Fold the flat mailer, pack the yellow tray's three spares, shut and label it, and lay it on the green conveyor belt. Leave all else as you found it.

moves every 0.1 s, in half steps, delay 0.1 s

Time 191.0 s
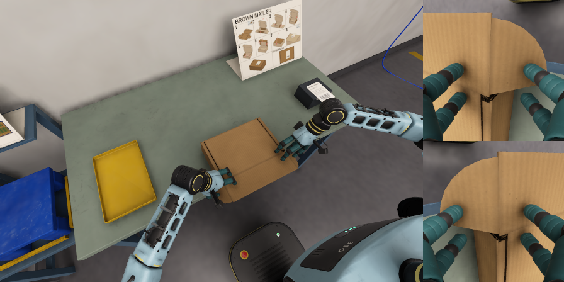C560 R570673339454586476422449463064t519460631i519540631m481540631r481460631e667626326 L506673307547585521424552461063t519539631i519460631m481460631r481540631e456630223

R498514497483500537500t500499501 L504514502519498464500t499501500
R496514498483498537500e517506483 L504514502517500463500
R496514498483498537500 L504514502517502463500
R493514498483498537500 L507512502517502463500t500501501
R495512496485500533500 L507510502516500468500
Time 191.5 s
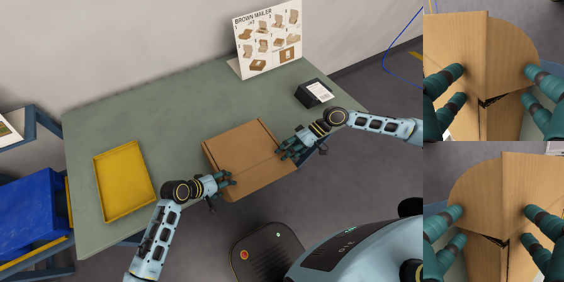C560 R568675338434567465440426471064t519459632i519540631m481540631r481460631e672627322 L507676308568567531441575470063t518540631i519460631m481460631r481540631e456632216

R496508498489502523500t500501500 L506506501512500479500t500500501
hold
R500500497
Rt500501499
Lr500499501
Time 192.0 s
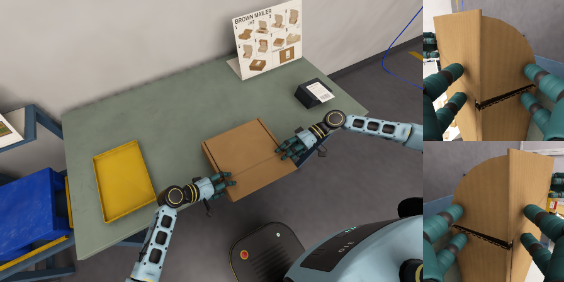C560 R568677338425553461452415477064t519460632i519540631m481540631r481460631e673630320 L508677308577553535452584476064t518540632i519461631m481460631r481541631e458635214

hold
Re498512497 Lt500499499
Re495530489
Re493548480
Re490558475
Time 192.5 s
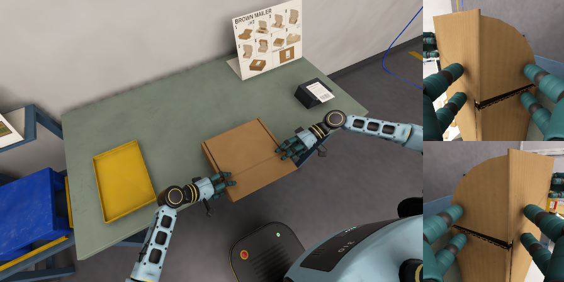C560 R568677338425553461452415477064t519460631i519540631m481540631r481460631e673631319 L508677308577553535452584476063t518540631i519461631m481460631r481540631e458635214

Rt499501501e486566471
R499500498r500501501e480574465 Lr500499500
Re472580461
Re466578460
hold
